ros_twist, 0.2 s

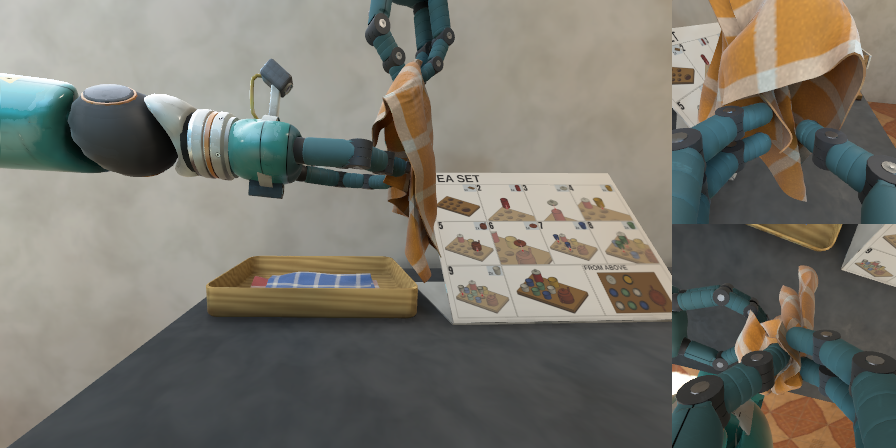R 465 -79 1148, 0 0 -100, 35 -94 0, 0, tips 0 -4 145, 12 10 148, -12 13 146. L 428 -51 1036, 14 -98 -11, -99 -14 0, 16, tips 0 17 145, 12 -16 147, -12 -16 146. Base. Head 0 6. Camera 192 0 1003, 99 0 -10, 0 -100 0

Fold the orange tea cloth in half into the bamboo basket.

right_twist: {linear: {x: 0.000, y: 0.000, z: 0.000}, angular: {x: 0.00, y: 0.00, z: 0.00}}
right_gripper: {position: 0.000}
right_thumb: {thumb_x: 0.000, thumb_y: 0.000, thumb_z: 0.000}
right_index: {index_x: 0.000, index_y: 0.000, index_z: 0.000}
right_middle: {middle_x: 0.000, middle_y: 0.000, middle_z: 0.000}
left_twist: {linear: {x: 0.004, y: -0.014, z: -0.002}, angular: {x: 0.00, y: 0.00, z: 0.00}}
left_gripper: {position: 0.016}
left_thumb: {thumb_x: 0.000, thumb_y: 0.000, thumb_z: 0.000}
left_index: {index_x: 0.000, index_y: 0.000, index_z: 0.000}
left_middle: {middle_x: 0.000, middle_y: 0.000, middle_z: 0.000}
cmd_vel: {linear: {x: 0.000, y: 0.000}, angular: {z: 0.00}}
head: {pan: 0.00, tilt: 0.00}
